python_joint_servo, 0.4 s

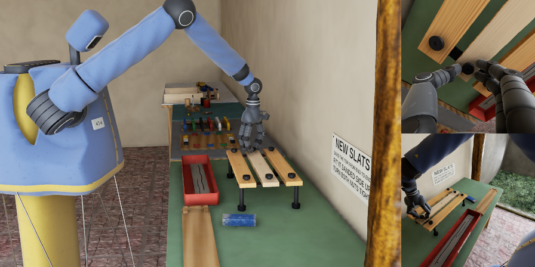R joints 131 -17 -133 86 -35 42 -34, 713 294 141, -1 0 -100, -60 -80 1, 28, tips 0 -26 176, 15 25 178, -15 25 178. Torso joints 598. Base. Camera 925 -1608 650, -22 95 -23, 97 22 -3
arm.servo_j([2.288, -0.298, -2.313, 1.506, -0.611, 0.738, -0.591])
arm.gripper.move(0.028)
arm.move_thumb(0.000, -0.026, 0.176)
arm.move_index(0.015, 0.025, 0.178)
arm.move_middle(-0.015, 0.025, 0.178)
torso.move(0.598)
base.move(0.000, 0.000, 0.000)

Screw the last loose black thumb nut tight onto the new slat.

arm.servo_j([2.293, -0.300, -2.316, 1.511, -0.604, 0.735, -1.294])
arm.move_middle(-0.015, 0.024, 0.178)
